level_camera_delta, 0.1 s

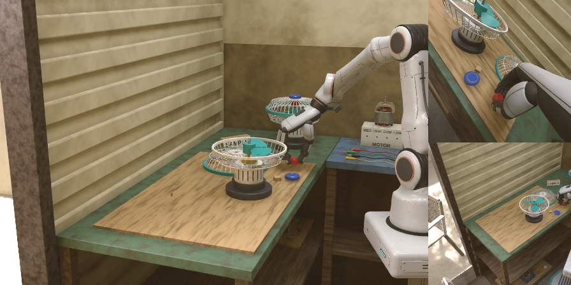R 288 587 1917, -1 100 1, -100 -1 -5, 21, tips 22 47 176, 30 91 178, 5 89 178, -18 85 173, -39 87 155. Camera 1490, 0 26 96, 100 0 0

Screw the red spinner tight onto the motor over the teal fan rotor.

R493463493500492500485t500516496i500488496m501492497r500500500l500500500
